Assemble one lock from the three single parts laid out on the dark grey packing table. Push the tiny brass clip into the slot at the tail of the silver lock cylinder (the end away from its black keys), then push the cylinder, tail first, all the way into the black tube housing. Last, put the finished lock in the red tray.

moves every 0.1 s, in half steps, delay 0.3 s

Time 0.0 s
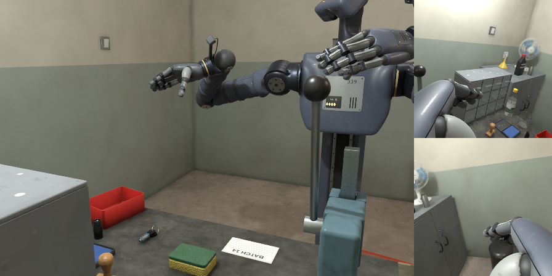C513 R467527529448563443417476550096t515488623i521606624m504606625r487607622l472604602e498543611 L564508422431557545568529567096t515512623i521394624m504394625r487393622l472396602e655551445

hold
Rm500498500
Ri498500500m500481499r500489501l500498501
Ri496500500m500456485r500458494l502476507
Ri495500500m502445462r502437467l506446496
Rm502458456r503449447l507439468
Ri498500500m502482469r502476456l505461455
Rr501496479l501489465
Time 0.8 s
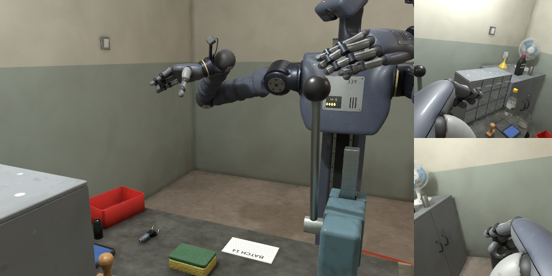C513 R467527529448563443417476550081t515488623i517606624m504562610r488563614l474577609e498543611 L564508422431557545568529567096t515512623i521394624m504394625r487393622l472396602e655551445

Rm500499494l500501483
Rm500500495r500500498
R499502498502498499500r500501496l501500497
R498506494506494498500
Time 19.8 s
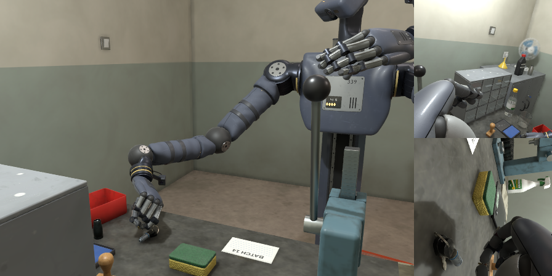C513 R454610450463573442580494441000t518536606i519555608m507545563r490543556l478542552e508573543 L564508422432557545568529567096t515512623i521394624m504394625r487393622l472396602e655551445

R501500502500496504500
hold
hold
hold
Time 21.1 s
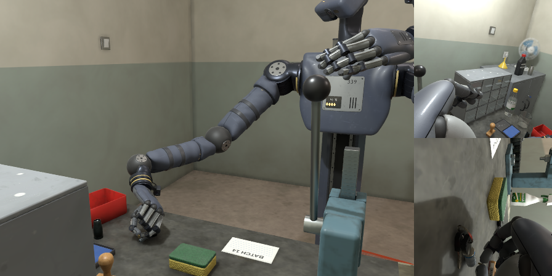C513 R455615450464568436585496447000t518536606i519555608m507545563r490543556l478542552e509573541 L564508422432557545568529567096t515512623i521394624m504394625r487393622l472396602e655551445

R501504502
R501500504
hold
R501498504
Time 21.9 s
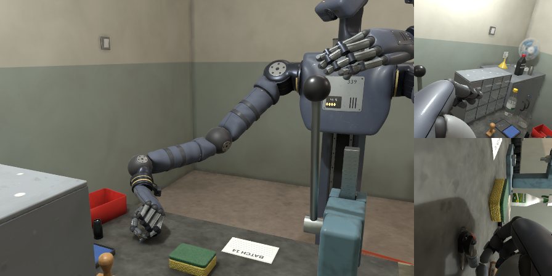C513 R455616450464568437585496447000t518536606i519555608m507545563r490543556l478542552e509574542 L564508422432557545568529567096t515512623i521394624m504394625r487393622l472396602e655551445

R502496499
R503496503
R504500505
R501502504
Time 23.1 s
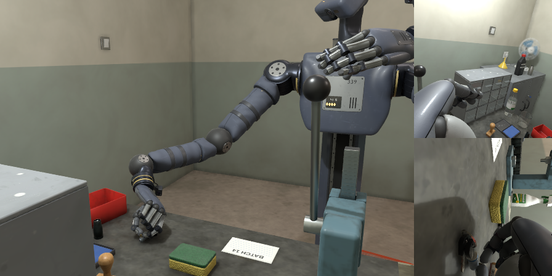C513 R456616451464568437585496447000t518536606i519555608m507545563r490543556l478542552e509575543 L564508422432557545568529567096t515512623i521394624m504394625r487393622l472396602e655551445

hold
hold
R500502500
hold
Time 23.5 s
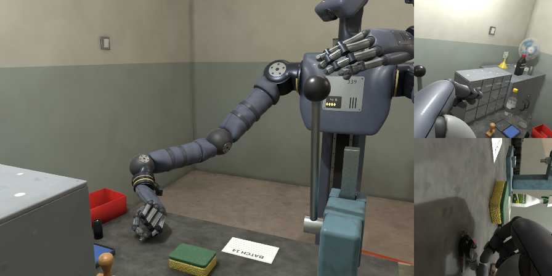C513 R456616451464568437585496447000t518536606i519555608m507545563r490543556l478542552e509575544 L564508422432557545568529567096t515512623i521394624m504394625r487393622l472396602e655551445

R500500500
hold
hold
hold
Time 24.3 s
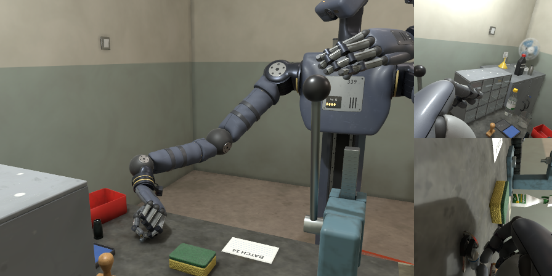C513 R456617451464568437585496447000t518536606i519555608m507545563r490543556l478542552e509575543 L564508422432557545568529567096t515512623i521394624m504394625r487393622l472396602e655551445

Rt500496501i500504500
Rt499498500i499505500m500499504r500498503l501498502
Rm500500506r500499503l500499503
Rm500500506r500498507l501498505
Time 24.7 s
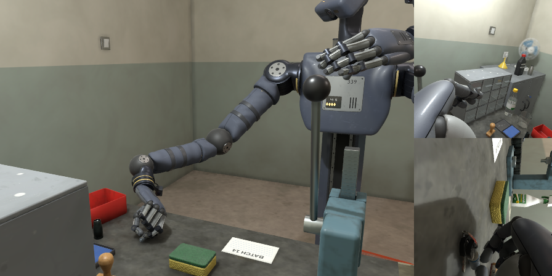C513 R456616451464568437585496447001t518534606i519557608m507545563r490543556l478542552e509575543 L564508422432557545568529567096t515512623i521394624m504394625r487393622l472396602e655551445

Rm499500506
Rm499500502r500500504l500500503
Rm500500502r500500502l500500502
Rm500500502r500500502
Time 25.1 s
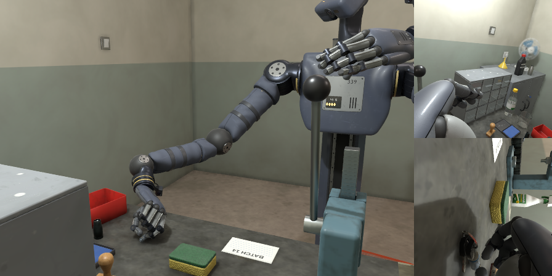C513 R456617452464568437585496447004t518533606i518560608m507544570r490541563l478540556e509575543 L564508422432557545568529567096t515512623i521394624m504394625r487393622l472396602e655551445

Rl501499502
Rm500500502
R494494500m500500502r500499501
R486488502
R481496501
R483510500
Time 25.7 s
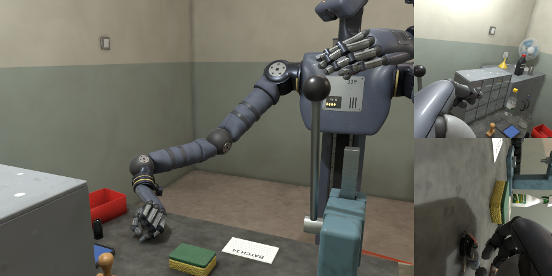C513 R455616452464568437585496447004t518533606i518561608m506543573r490541566l479539559e509574543 L564508422432557545568529567096t515512623i521394624m504394625r487393622l472396602e655551445

R489514500
R496512500
R500510500
R501514502
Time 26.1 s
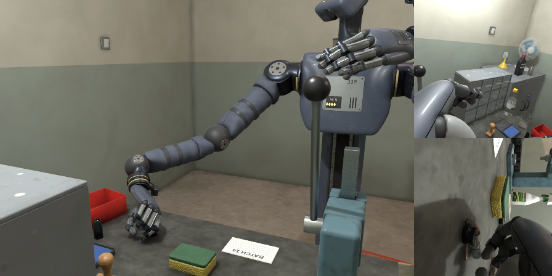C513 R452617452464568436585496447004t518533606i518561608m506543574r490540566l479539560e507571541 L564508422432557545568529567096t515512623i521394624m504394625r487393622l472396602e655551445

hold
R501512502i500500501
R501504502
R501494502
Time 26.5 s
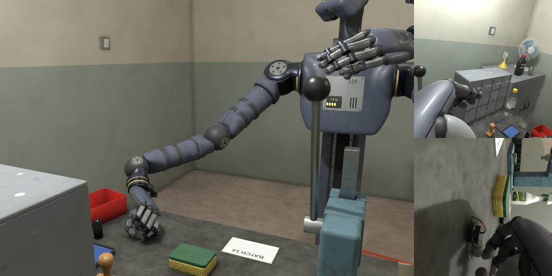C513 R452617451464568436585495447004t518533606i518561607m506543574r490540566l479539560e507570540 L565508423431557545568529567096t515512623i521394624m504394625r487393622l472396602e655551445

R501488502i500500501
R503484501
R510486509499500503500
R518492519t500496500i499504499
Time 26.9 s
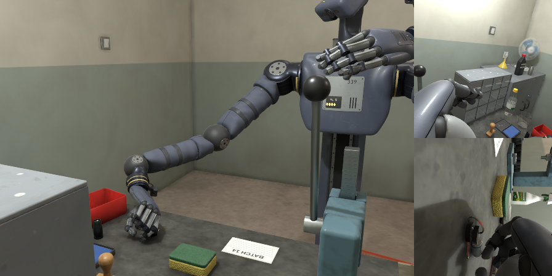C513 R452616452464568437585496447004t518533606i518561608m506543574r490540566l479539560e507571541 L564508422432557545568529567096t515512623i521394624m504394625r487393622l472396602e655551445

R528496526500498504500t499489501i498510499
R531498528500496506500t499489502
R527500524i499506500
R519500516501500502500t500498499i500502500
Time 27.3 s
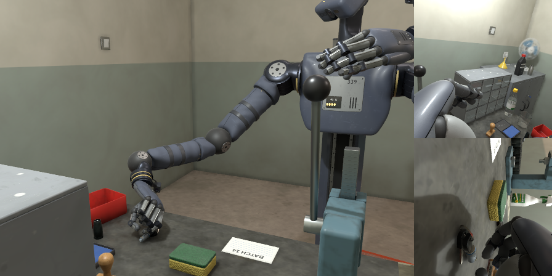C513 R456614455463567436585498448010t517529606i517565608m506544574r490540566l479539560e509577548 L564508422432557545568529567096t515512623i521394624m504394625r487393622l472396602e655551445

R512500508
hold
hold
hold
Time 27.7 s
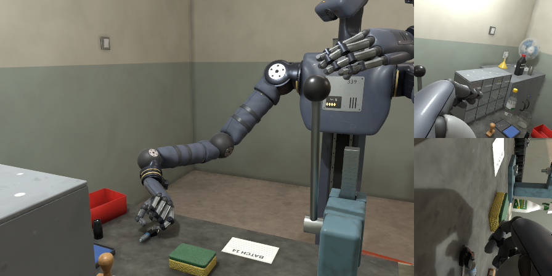C513 R460614459462567437586500448020t517522607i517571608m506544574r490540566l479539560e512581554 L564508422432557545568529567096t515512623i521394624m504394625r487393622l472396602e655551445

R499510498
R500522500
R500524500
R498520501
R500510500
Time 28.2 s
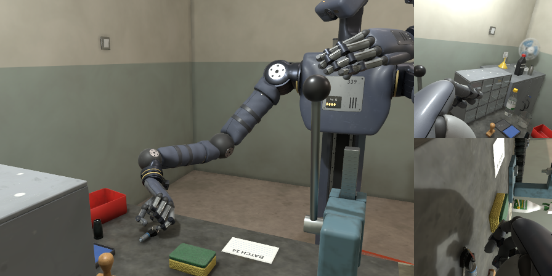C513 R460616459462567436586500448020t517523606i517571608m506544574r490540566l479539560e512582554 L564508422432557545568529567096t515512623i521394624m504394625r487393622l472396602e655551445

hold
hold
Rt500504500i500496500
Rt500505500i500495500
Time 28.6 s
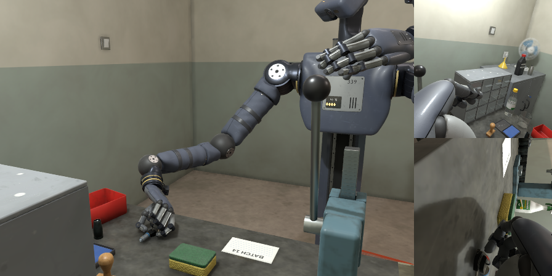C513 R460619459462567436586500448020t517523606i517571608m506544574r490540566l479539560e513582553 L564508422432557545568529567096t515512623i521394624m504394625r487393622l472396602e655551445

Ri500495500
Ri501495500
Ri501495500
Rt501502500i501495500
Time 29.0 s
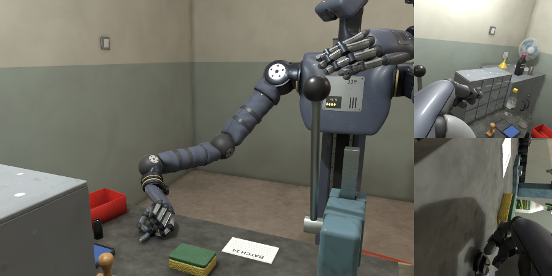C513 R460619459462567436586500448013t517527606i517567608m506544574r490540566l479539560e513582553 L564508422432557545568529567096t515512623i521394624m504394625r487393622l472396602e655551445

Rt500503500i500495500
Rt500504500i500495500
Rt500503498i500496497m500500499
Rt501512494i502488492m500500497r500500498l500500498
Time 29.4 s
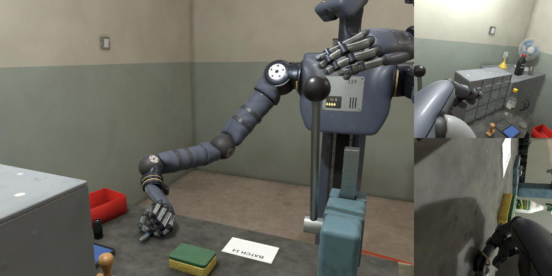C513 R460619459462567436586500448009t517529607i518562608m506544574r490540566l479539560e513582553 L564508422432557545568529567096t515512623i521394624m504394625r487393622l472396602e655551445

Rt502520489i504481487r500500497l501500497
Rt503521488i505480487m500500497r500500497
Rt503522489i505479487m500500497r500500497l501501497
R500500500m500500497r500500497
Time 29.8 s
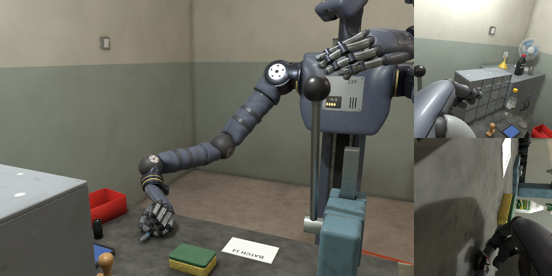C513 R460619459462567436586500448006t517531605i518560607m506544572r490540564l479539558e513582553 L564508422432557545568529567096t515512623i521394624m504394625r487393622l472396602e655551445

Ri505478486m500500497r500500497l500500498
Rt503521488m500500497r500500497l500500498
hold
Rm500500497r500501497l500501498
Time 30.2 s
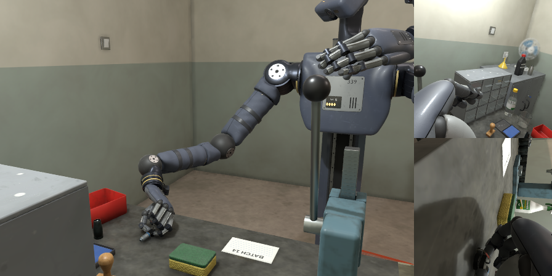C513 R460619459462567436586500448005t518532606i518560608m506544567r490540560l479540554e513582553 L564508422432557545568529567096t515512623i521394624m504394625r487393622l472396602e655551445

hold
R500498500
R498484501501506497500m500501498r499501499l500501499
R497470499501514493500
R497464499504522488500
R496464500504528483500i505478485r500501499l500501499
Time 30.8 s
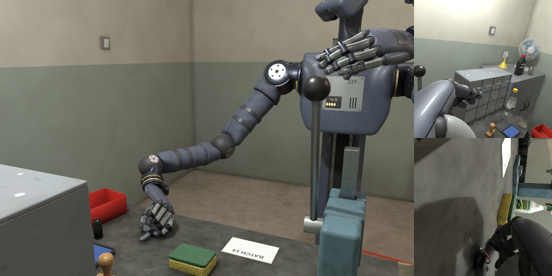C513 R460618459461568437585499447005t518532606i518561608m506544564r490541557l479541552e513582554 L564508422432557545568529567096t515512623i521394624m504394625r487393622l472396602e655551445

R496466500506532483500
R495468498506532483500
R495468498506532483500
R493468499506532483500
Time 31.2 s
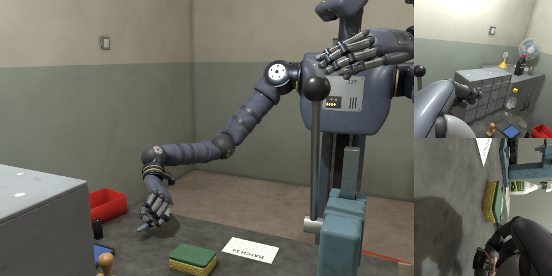C513 R459610459458574448572492431005t518532606i518561608m506545563r490542556l478542551e513583555 L564508422432557545568529567096t515512623i521394624m504394625r487393622l472396602e655551445

R495468498506532483500
R492470497506532483500
R490478497506532483500
R489486500506532483500e507498480
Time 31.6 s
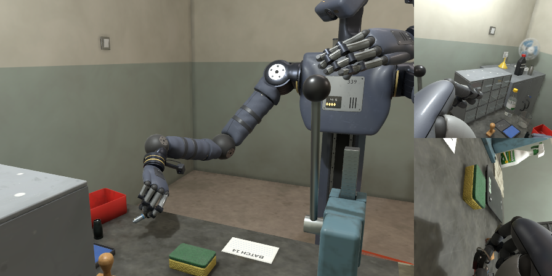C513 R457604459457582462551487415005t518532606i518561608m506545563r490542556l478542551e513582554 L564508422432557545568529567096t515512623i521394624m504394625r487393622l472396602e655551445

R489490500506530483500
R488492498504530483500
R487494499504532483500
R487494499506532483500
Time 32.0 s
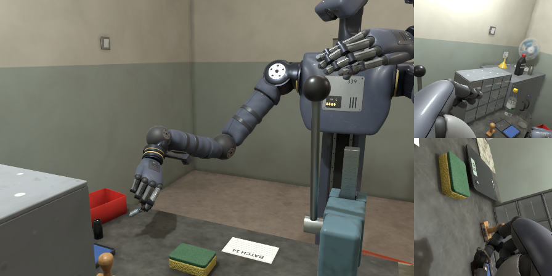C513 R455600460461589476528486405005t518532606i518561608m506545563r490542556l478542551e514581550 L564508422432557545568529567096t515512623i521394624m504394625r487393622l472396602e655551445

R487494499506532483500
R485492500506532483500
R486492502506532483500
R486494502506532483500
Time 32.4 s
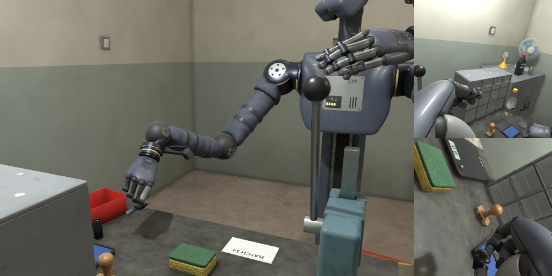C513 R452599460469594488502487401005t518532606i518561608m506545563r490542556l478542551e514580546 L564508422432557545568529567096t515512623i521394624m504394625r487393622l472396602e655551445

R485494500506532483500t501520488i505477484r500501500
R485494500506530483500
R487494499504530483500
R486492502500532485500
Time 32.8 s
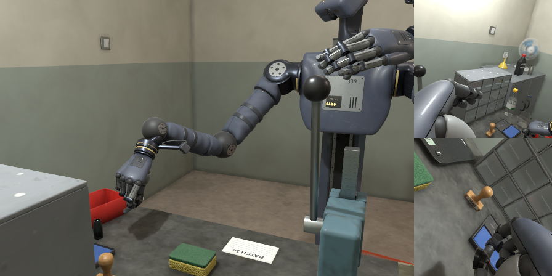C513 R449598460481598498476493403005t518532606i518561608m506545563r490542556l478542551e513576540 L564508422432557545568529567096t515512623i521394624m504394625r487393622l472396602e655551445

R486492503495532487500
R486494503488532492500
R486496503484532493500
R487496505484532493500
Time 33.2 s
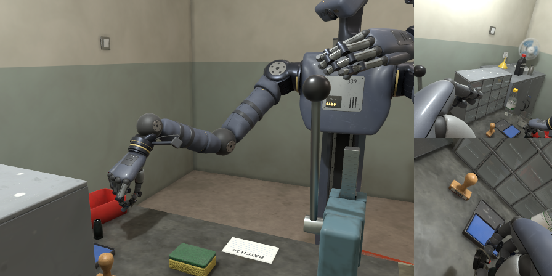C513 R446597461494600501453497412005t518533606i518561608m506545563r490543556l478542551e512573536 L564508422432557545568529567096t515512623i521394624m504394625r487393622l472396602e655551445

R487494505484532493500
R487494505483532494500
R487496505483532494500
R487496505484532493500
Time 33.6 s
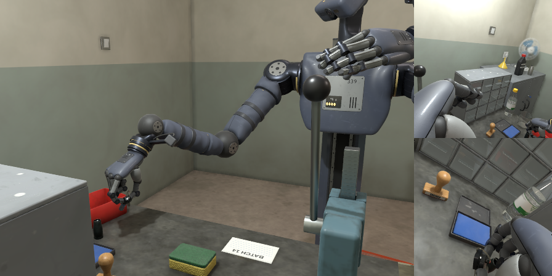C513 R443596461498599489432491427005t518533606i518561608m506545563r490543556l478542551e515576536 L564508422432557545568529567096t515512623i521394624m504394625r487393622l472396602e655551445

R487494505484532493500
R488494503483532494500
R489496504483532496500
R489496504485530495500
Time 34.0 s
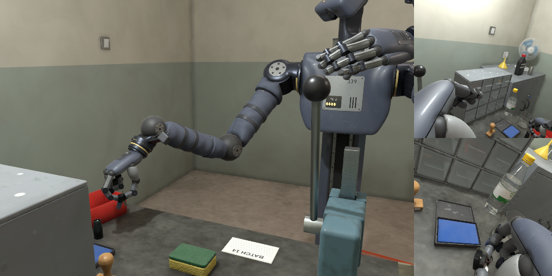C513 R441595462499597477416486448005t518533606i518561608m506545563r490543556l478542551e518579535 L564508422432557545568529567096t515512623i521394624m504394625r487393622l472396602e655551445

R489496504484530493500
R489494504484532492500
R489496504484532493500
R491496504483532494500
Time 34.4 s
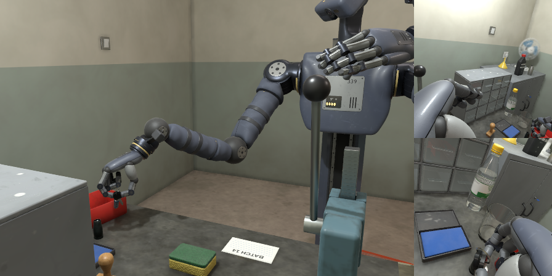C513 R438594462496594465405485471005t518533606i518561608m506545563r490543556l478542551e523580533 L564508422432557545568529567096t515512623i521394624m504394625r487393622l472396602e655551445

R493498503483532494500e509506496
R494500502484532493500e500506506
R493500505484532493500e500506506
R494500502484532493500e500502504
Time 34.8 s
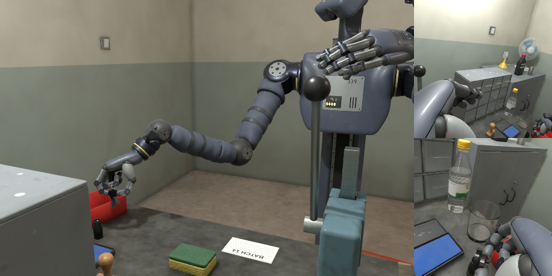C513 R436593463491588454401488497005t518533606i518561608m506545563r490543556l478542551e526581530 L564508422432557545568529567096t515512623i521394624m504394625r487393622l472396602e655551445

R496502501484530493500e500502504
R496502501485526495500
R496500501490518496500e503500497
R500498500495512498500
